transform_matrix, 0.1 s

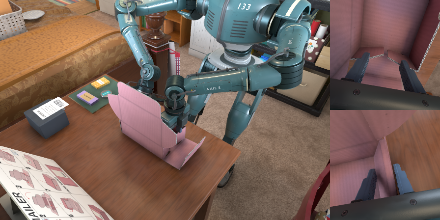R 556 -103 32, 58 2 -82, 5 -100 1, 34. L 528 88 76, 1 -1 -100, -100 -3 -1, 59. Base. Camera 969 447 724, -54 -49 -68, -67 74 0
right matrix: 0.815 0.053 0.577 0.556 0.048 -0.999 0.025 -0.103 0.577 0.007 -0.816 0.032; gripper: 0.034
left matrix: 0.034 -0.999 0.006 0.528 -0.999 -0.034 -0.010 0.088 0.010 -0.006 -1.000 0.076; gripper: 0.059
base: 0.000 0.000 0.000

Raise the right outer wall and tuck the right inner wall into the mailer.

right matrix: 0.816 0.051 0.576 0.558 0.044 -0.999 0.025 -0.108 0.576 0.005 -0.817 0.029; gripper: 0.020
left matrix: 0.038 -0.999 -0.011 0.524 -0.999 -0.038 -0.001 0.092 0.000 0.011 -1.000 0.053; gripper: 0.060
